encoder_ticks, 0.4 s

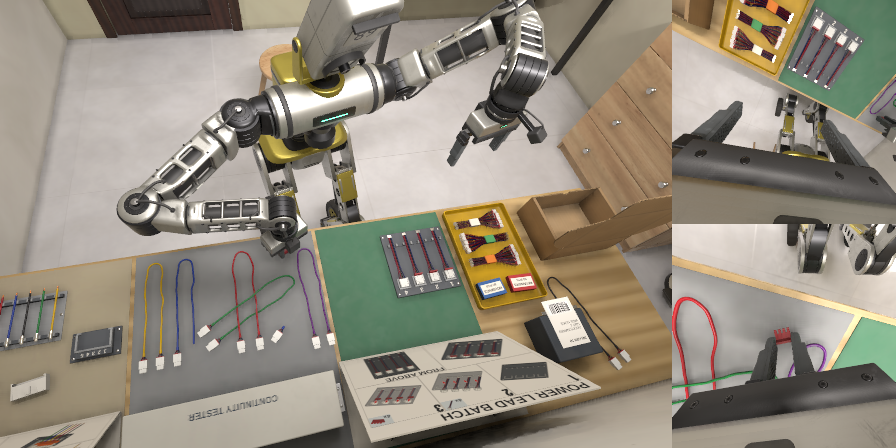R joints 80 65 -86 136 84 -90 -123, 305 -217 18, 0 -1 -100, -25 97 -1, 21. L joints -26 136 57 99 -46 100 -134, 367 226 305, 0 0 -100, 0 -100 0, 110. Torso joints 301. Base. Camera 685 -325 914, -39 26 -88, 43 90 8
2960,2784,1075,3597,3001,1021,649,21,1747,3595,2696,3174,1520,3186,519,110,301,0,0,2048

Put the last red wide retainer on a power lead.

2995,2772,1107,3593,3057,986,689,0,1747,3595,2696,3174,1520,3186,519,110,301,0,0,2048
